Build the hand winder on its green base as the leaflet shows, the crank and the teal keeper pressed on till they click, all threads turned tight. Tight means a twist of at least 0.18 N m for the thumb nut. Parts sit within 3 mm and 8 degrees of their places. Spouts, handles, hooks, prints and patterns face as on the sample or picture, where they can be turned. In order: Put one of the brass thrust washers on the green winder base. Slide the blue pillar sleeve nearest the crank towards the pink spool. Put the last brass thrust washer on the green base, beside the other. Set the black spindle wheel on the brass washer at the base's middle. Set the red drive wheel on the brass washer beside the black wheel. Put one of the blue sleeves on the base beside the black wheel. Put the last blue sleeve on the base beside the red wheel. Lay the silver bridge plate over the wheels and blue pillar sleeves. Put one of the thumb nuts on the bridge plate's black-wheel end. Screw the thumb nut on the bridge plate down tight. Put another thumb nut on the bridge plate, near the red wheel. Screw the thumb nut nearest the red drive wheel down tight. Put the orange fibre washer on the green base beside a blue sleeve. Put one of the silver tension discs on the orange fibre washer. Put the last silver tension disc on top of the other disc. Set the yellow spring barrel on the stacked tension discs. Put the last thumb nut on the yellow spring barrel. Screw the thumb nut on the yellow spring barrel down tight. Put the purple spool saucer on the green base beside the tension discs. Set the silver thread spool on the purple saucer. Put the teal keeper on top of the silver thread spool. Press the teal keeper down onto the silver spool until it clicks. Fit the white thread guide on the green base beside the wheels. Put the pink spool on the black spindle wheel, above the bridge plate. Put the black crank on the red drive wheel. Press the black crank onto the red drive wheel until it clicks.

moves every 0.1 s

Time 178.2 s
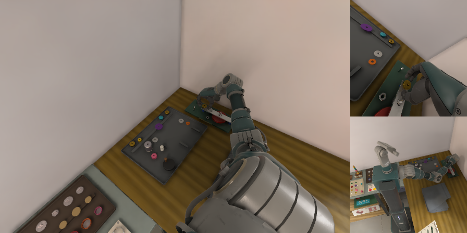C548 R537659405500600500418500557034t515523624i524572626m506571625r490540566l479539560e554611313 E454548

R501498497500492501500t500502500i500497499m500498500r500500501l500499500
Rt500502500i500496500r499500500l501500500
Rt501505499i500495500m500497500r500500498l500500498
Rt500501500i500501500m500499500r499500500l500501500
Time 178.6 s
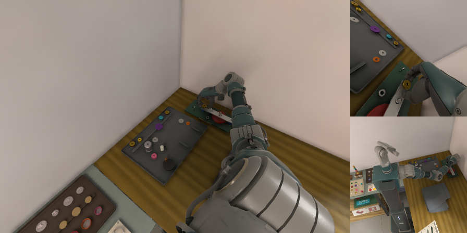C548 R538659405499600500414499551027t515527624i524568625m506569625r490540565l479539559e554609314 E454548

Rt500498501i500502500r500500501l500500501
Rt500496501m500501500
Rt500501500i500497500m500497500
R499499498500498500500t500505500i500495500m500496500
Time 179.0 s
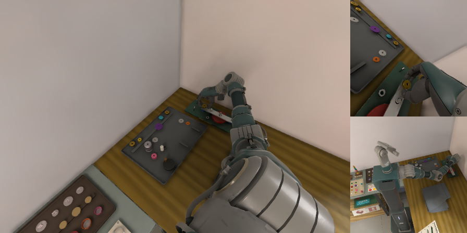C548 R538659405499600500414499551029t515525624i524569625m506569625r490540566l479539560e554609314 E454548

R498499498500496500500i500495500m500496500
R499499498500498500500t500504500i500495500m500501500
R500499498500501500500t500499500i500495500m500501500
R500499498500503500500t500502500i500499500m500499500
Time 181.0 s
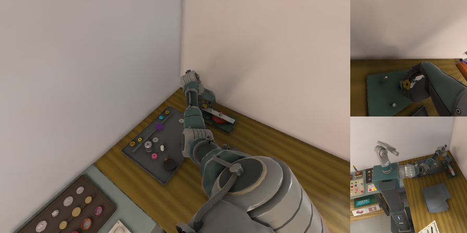C548 R538658405500600500599500517022t515528625i525564625m507565625r490541557l478541552e514615316 E454548

R501499498500493500500t500499500i500502500m500502500
R501499499500474500500t500498500i500503500m500503500
R500499499501455500500t500495500i500505500m500505500r500499501l500499501
R500498498501445500500t500495499r500500503l501499504e535527468
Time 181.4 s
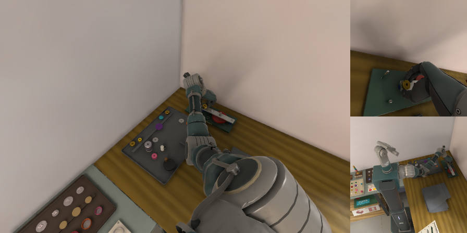C548 R538659405500600499592501540026t515526625i525567625m507567625r490541558l478541553e519621310 E454548

R500498498501443499500i499504500r500500504l500499504
R501498499501443499500t500499500i499502500r500500503
R500499499501443500500r500500502l500500502
R500498500502444500500m500501500r500500502l500500502
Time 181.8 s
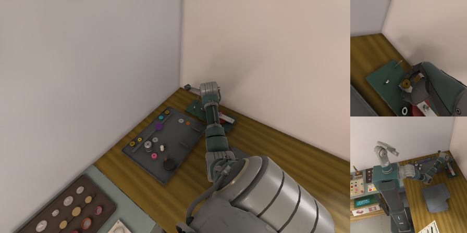C548 R538659405500600499525501597034t515522624i524571625m507571625r490540562l478540557e536627301 E454548

R500498500502444500500t500503500i500498500m500499500r500500504l501499503
R500498499501444501500t500505499r500500503l501499502
R500497499500443501500t500503500i500498500
R500497499501443501500t500502500e516465533
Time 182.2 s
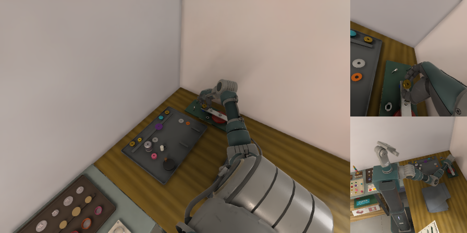C548 R538660405501600499448502585029t515525624i524569625m507570625r490540566l479539560e552618305 E454548

R500497499501449501500t500505499i500497499m500498499r500500499l500501499
R499497498501467501500t500504500i500495500m500496500r500500501l500501500
R500497498501486501500t500504500m500496501
Rt500498500r500500501l500500501
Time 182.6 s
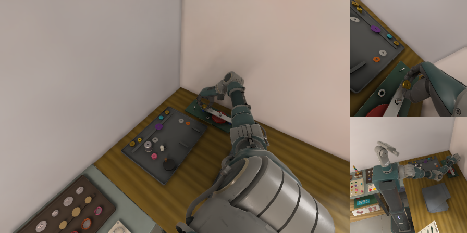C548 R538659405500600500413500549023t515528624i524565625m507567625r490540566l479540559e554609315 E454548

Ri500495500m500496500
Rt500501500i500499500m500499500
Rt500507499i499497499m500497499r500500498l500500499
Rt501513497i499496498m499496498r500500497l500500497
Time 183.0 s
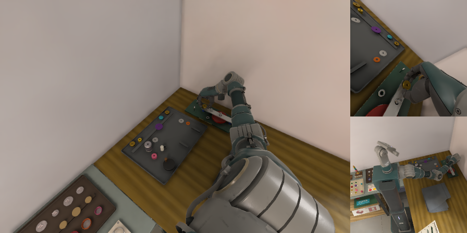C548 R538659405499600500413499549022t515527624i524564626m507565626r490540566l479539560e554608315 E454548

R500499498500505500500t501513497i499494498m499494498l501500497
R499499499500524500500t501512497r500500497
R499499499500544500500r500500497l501501498
R500499498500554500500m500495498l500500498e491533468
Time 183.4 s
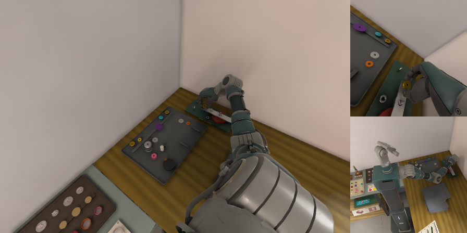C548 R537659405500600500433500574020t515529624i524563625m506564625r491540562l479540557e554615308 E454548

R501499498500556501500r500500497l500500498
R501500499500556501500i499493498l500500498
R501500499500556500500r499500497l500501498
R501499499499557500500
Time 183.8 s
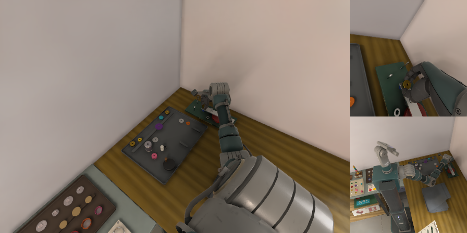C548 R538659405499600500507500600019t515530624i524564625m506564625r490540559l479540554e543626300 E454548

R501499499499557500500r500501498l500501498
R501500498499556500500
R501500498500556500500
R501499498499557499500r499501499l500501499
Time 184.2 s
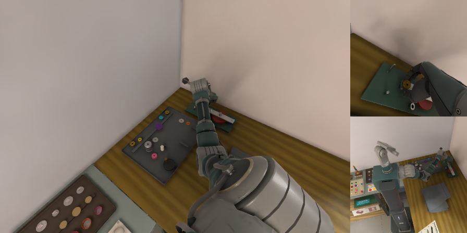C548 R538659406498600500577501564019t515530624i524563625m506564625r491541558l479541552e524624307 E454548

R501499498499552499500t501508498i499496499m500496499r500501499
R501499498500532499500t500502500i500499500m500499500r500500499l500499500
R501499497500513499500t500499500i500501500m500501500r500499501l500499501
R501499497500502500500t500499500i500502500m500502500r500499501
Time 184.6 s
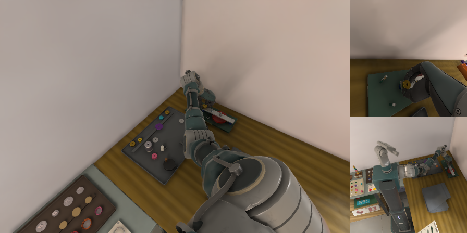C548 R538658405500600500598500519021t515528624i525564625m506565625r490541557l478541552e515615316 E454548

R501499498500494500500t500499500i500502500m500503500
R501499499500476500500t500498500i500502500m500503500
R501498499501458500500t500495500i500505500m500505500r500500502l501500501
R501498498501449500500r500498503l500500503
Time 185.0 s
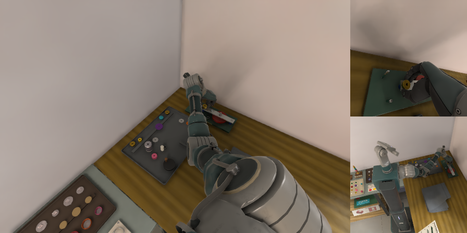C548 R538659405500600500588501548027t515526624i525568625m506568625r490541558l478541553e520621310 E454548

R500498498501448499500i499504500r500500506l500500503
R500498500501448499500r500500504l500500503
R500499500501448500500r500500503e546502487
R500498499501448500500r500500502l500500502
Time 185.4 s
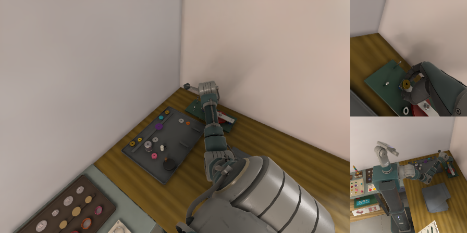C548 R538659405500600499540501591034t515522624i524571625m506571625r490540563l478541556e535627301 E454548

R500498499501448500500r500500502
R500498499501448501500r500501502l501498503
R500497499501448501500t500501500
R500497499501449501500t500505499i500498499m500498499l501499501
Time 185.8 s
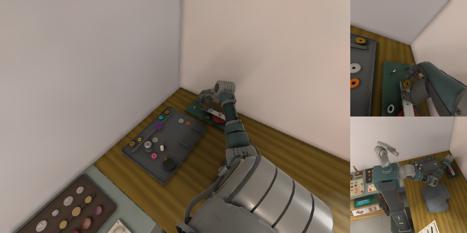C548 R538659405501600499459501591034t515522624i524571625m506571625r490540566l479539559e552620303 E454548

R500498499501449501500t500503500i500497500m500498500e509468532
R500498499501450501500i500499500m500499500
R499497499501454500500
R500497499501469500500t500504500i500496500m500496500l500500501
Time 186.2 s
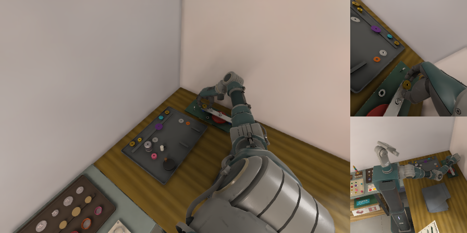C548 R537659405500600500413500550029t515525624i524569625m506570625r491541566l479539559e553606317 E454548

R500498498501486501500
R500499497500496500500t500504500m500496500
R500499497t500499500i500496500m500496500
R500499498500500500500i500496500m500496500
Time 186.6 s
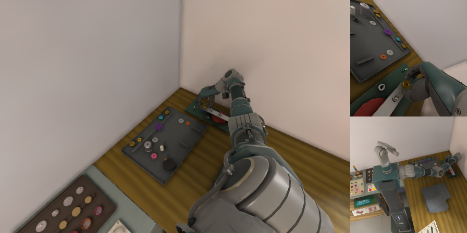C548 R537659405500600500405500531023t515528625i524565625m506565625r491541566l479539560e552602321 E454548

Ri500495500m500501500
Rt500505499i500499499m500499499l500500499
R500499497500502500500t500511498i499498499m500497499r499500498l500500497
R500499497500517500500t500509498m500497499r499500497
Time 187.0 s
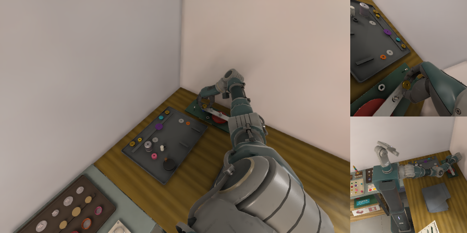C548 R538659405500600500405500531022t515527624i524564625m506565625r491541566l479539559e552602321 E454548

R499499498500534500500t500506499
R500499498500546500500t501507499i500496499r500500497l501501498
R500499498500551501500m500496499r500500497l501501498e498534466
R500499498500553501500t502509498i499495499l501501498
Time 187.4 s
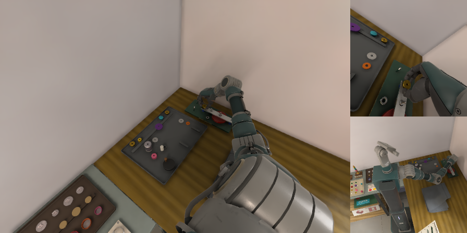C548 R538659405500600500439500579020t514529624i524564625m506565625r490541562l479540556e555616307 E454548

R500499499500553501500t502510497i499494498m500494498r500500497l500500498
R500499499500553500500t502511497l500500498e468521488
R500499499500554500500i499493498r500501497l500500498
R500499499500554500500r500501497l500501498
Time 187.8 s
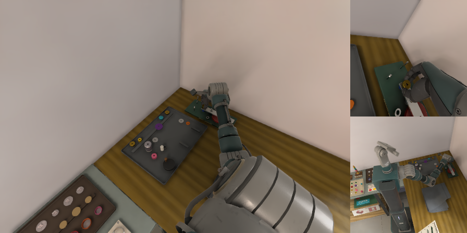C548 R538659405499600500511500599020t515530624i524564625m506564625r490541559l478540553e543626300 E454548

R501499499500554500500l500501498
R501500499499554500500
R501499498499554500500r500501499l500501499
R500499498499554500500t501507498i499496499m500497499
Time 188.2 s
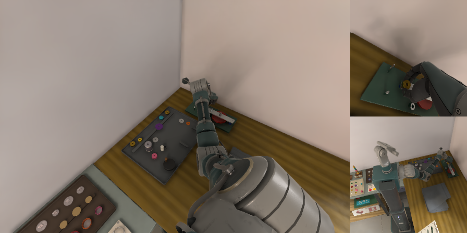C548 R538659406499600500577501563020t516529624i524564625m506564625r490541557l478542551e524624307 E454548

R500499498499553500500
R500499498499541499500t500503499i499498499m500498499
R501499498500521499500t500501500i500501500m500501500r500499500l500499500
R501499498500506500500t500499500
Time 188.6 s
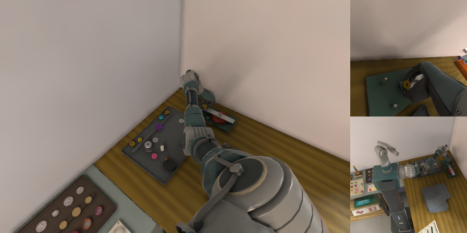C548 R538659405500600500599500512021t516528624i524564625m507564625r490542556l478542551e515614318 E454548

R501498497500499500500t500499500i500502500m500502500
R501498498500485500500t500498500i500503500m500503500
R500499499500465500500t500497500i500504500m500504500e520525476
R500499499501451500500t500495500i500505500m500505500r500500503l501498502
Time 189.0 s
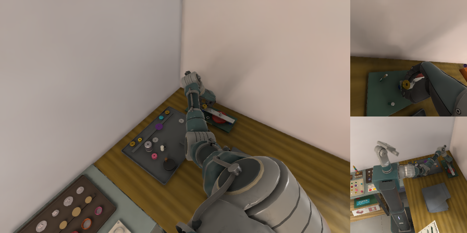C548 R538659405500600499594501534027t516526624i524568625m507567625r490541556l478541551e518619313 E454548

R500498498501447499500t500497500r500499503l501498505
R500498499501447499500r500499507l500500504
R500498499501447500500l500500503
R500498499501446500500
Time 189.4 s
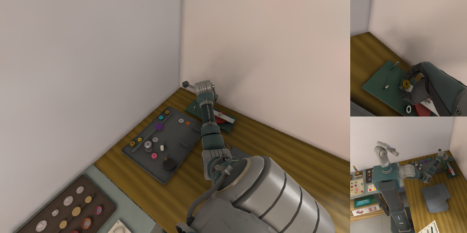C548 R538659405500600499554500584034t516522624i524571625m507571625r490540561l478540555e533627302 E454548

R500498499501446500500r500500502l501500502
R500498500501446500500r500500502
R501498499501447501500t499501500r500500502l501499503
R501498499501447501500t500503499
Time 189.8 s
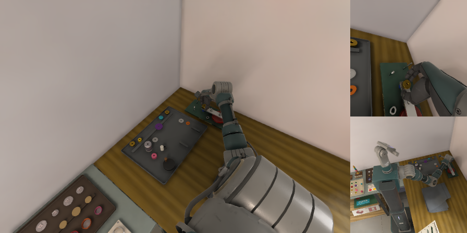C548 R538659405501600499470501595034t515523624i524571625m507571625r490540565l479540558e550622302 E454548

R500498499501447501500t500507499i499498500m500498500r500501500l500500501
R499497499501448501500t500504500i500496500m500496500r500500501l500500501
R499497499501450501500
R500497499501460501500t500501500i500499500m500499500r499500500
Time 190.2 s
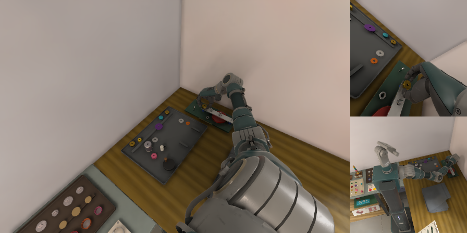C548 R537659405501600500413501550026t515527624i524568625m507568625r490540566l479539559e555608315 E454548

R501498498500477501500t500507498i499498499m500498499r500500498l500500498
R501499497500491500500t501512497i499496499m499496499r500500497l501500497
R500498497r500500497
R499498498t500510497i500496499m500496499r500500497l501501497
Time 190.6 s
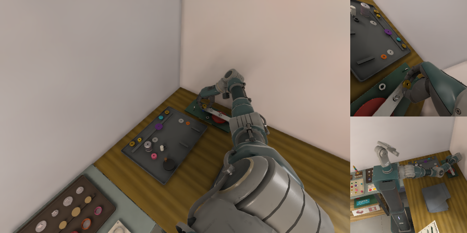C548 R538659405500600500405500530021t516530623i523566624m506566624r490540564l479539557e553602321 E454548

Rt500510498m500496499r500500497
Rr500500497l500500498
R499498498500509500500m500496499r500500497l500500498
R499498498500526500500t501511497i499496500l500500498
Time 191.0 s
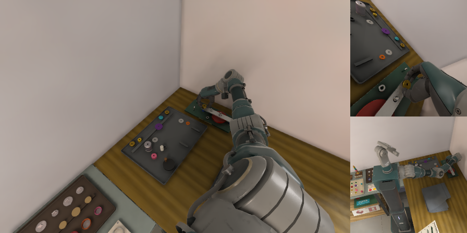C548 R538659405500600500408500539020t515530624i524565624m506565624r490540560l479540554e553603319 E454548

R499499498500541500500r500501497l500501498e508535466
R499499498500549501500l500501498
R500499499500553501500t501512497i500495499m500495499
R500499499500554501500r500501498l500501499e486527475
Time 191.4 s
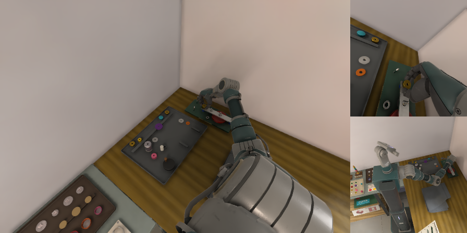C548 R538659405500600499455501589020t515530624i524565625m506565625r490541558l479541552e555617305 E454548

R500499499501554500500t502512497l500501499
R500499499501554500500
R501499499500554500500r499502499
R501499499500555500500
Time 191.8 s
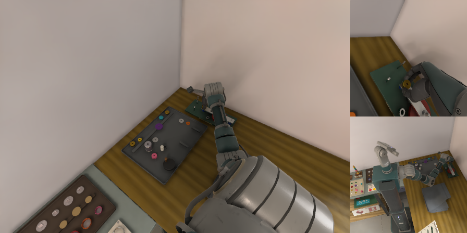C548 R538659405499600500529501596020t515530624i524565625m507565625r490542556l478542551e543626301 E454548

R501499499500555500500
R501499499499555500500
R501499499499554500500
R501499499499554499500
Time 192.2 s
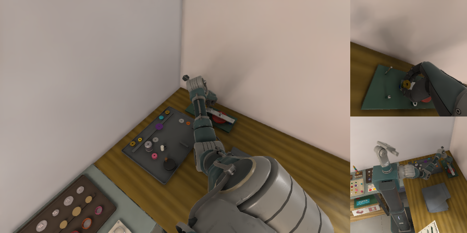C548 R538659406499600500588501548020t516530624i524564625m506565625r490543556l478542551e524623309 E454548

R501499498499549499500t501509498i499497499m500497499
R501499498500532499500t500503500i500499500m500499500
R501499498500513500500t500499500i500501500m500501500
R501499497500502500500i500502500m500502500
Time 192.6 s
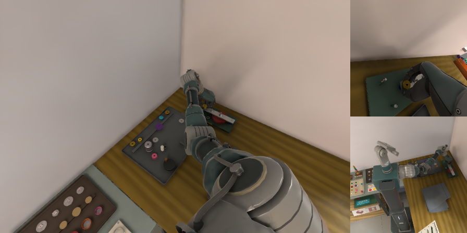C548 R538659405500600500599500511022t515528625i524565625m507565625r490543556l478542551e516613318 E454548

R501498497500494500500t500499499i500503500m500503500
R500498498500475500500t500499499i500503500m500503500
R500498499501457500500t500496499i500505500m500505500r500499502l500499501
R500499498501448499500t499495500r500498504l500499504
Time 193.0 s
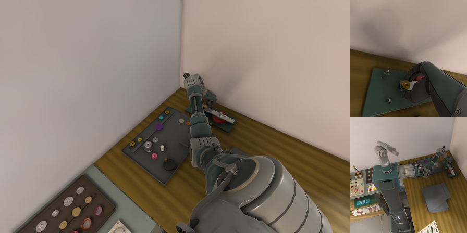C548 R538659405500600500586501550030t516525624i524569625m507569625r490542557l478541551e521620311 E454548

R500499498501446499500r500499503l500499503e540520472
R500499499501446500500t500498500r500499506l501499505
R500498500501446500500l500500503
R499498500501446500500r500500504l500500503
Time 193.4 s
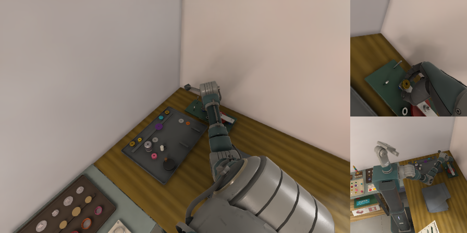C548 R538659405500600499527501596034t515522624i524571625m507571625r490541563l478540557e537626302 E454548

R499498499501447500500r500500502l500500502
R500498499501447500500r500500502
R500497499501447501500t500502500i500498500m500498500r500499502l501499502
R500498499501447501500i499499500m500499500
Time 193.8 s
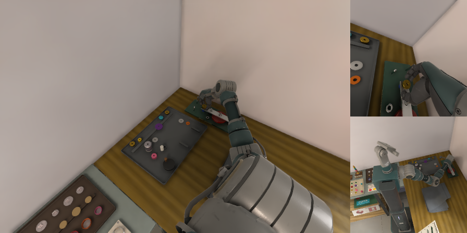C548 R538659405501600499462501592034t515522624i524571625m507571625r490541565l478540558e554619303 E454548

R500498499501447501500t500507499i499497499m500497499r500500499l501500499e509468532
R499498499501449501500t500503500i500497500m500497500r500500501l501500500
R498497499501452501500t500503501m500496501
R500498498501468500500t500501501i500498501m500497501r500500501
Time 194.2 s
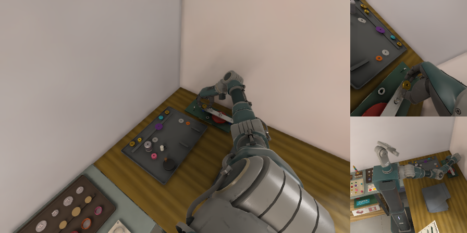C548 R537659405500600500410500543027t515526624i524568625m507568625r490540566l479539559e554605317 E454548

R501498497500485500500t500497500i500497500m500496500l500500501
R500500496500496500500i500496500m500494500
Ri500495500
R500499498m500500499
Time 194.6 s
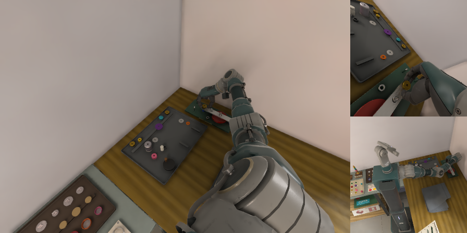C548 R537659405500600500405500531025t515523624i524563625m507563626r490540566l479539560e553602321 E454548

R501499498500500500500i500496500m500501499
Rt500503500i500499500m500496499
Rt500507499i499497499m499493499r500500498l500500498
Rt501512498i499495498m499491498r500500497
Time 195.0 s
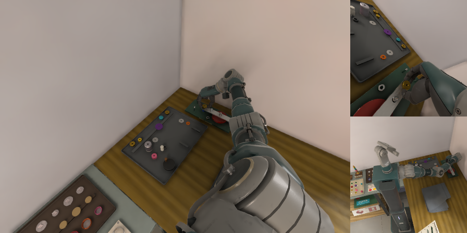C548 R538659405500600500405500531021t515527624i524563626m506563626r490540565l479539559e553601321 E454548

Rt501511498i499494498m499492497r500500497l501500497
R500499497500502500500t501511498i499493498m500491497r500500497
R500499498500517500500r500500497l501501498
R500499498500534500500l501500498
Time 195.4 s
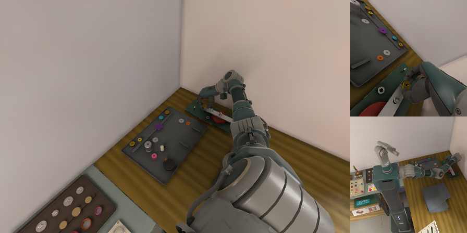C548 R537659405500600500408500539019t515527624i524562625m506562626r490540562l479540556e555604318 E454548

R501499497500546500500r500500497l500500498e510535463
R501499497500551501500l500500498
R501500497500553501500
R501500497500554501500r500501497l500501498e481526479
